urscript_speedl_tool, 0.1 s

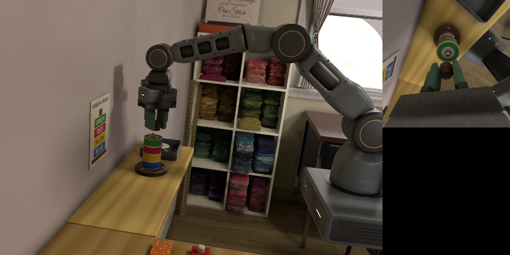R -72 306 1070, 0 100 0, 80 0 60, 27. Camera 457, 3 28 96, 100 -9 0

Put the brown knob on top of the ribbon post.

speedl(in_tool([0.024, 0.023, 0.044, -0.04, 0.05, -0.47]), a=5)
rq_move(193)
